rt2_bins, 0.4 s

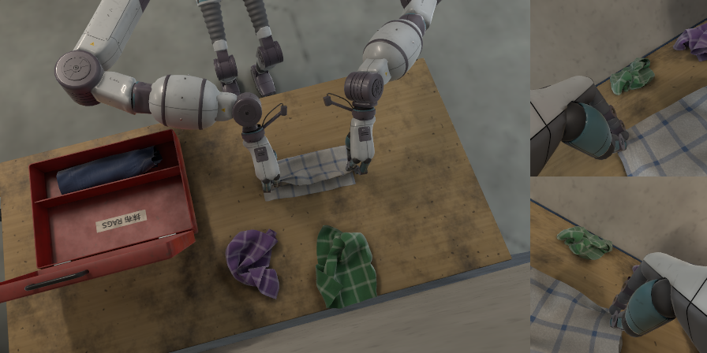R 836 -101 857, 23 4 -97, 97 -12 22, 0, tips 21 48 154, 29 64 155, 5 58 153. L 862 147 854, 21 -12 -97, -97 13 -22, 0, tips 20 -49 154, 30 -60 154, 7 -63 154. Base. Camera 1165 -187 2020, -29 6 -96, 30 95 -4

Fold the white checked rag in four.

0 131 128 117 129 130 128 255 128 128 128 128 128 128 128 128 128 131 127 117 128 129 128 255 128 128 128 128 128 128 128 128 128 128 128 128
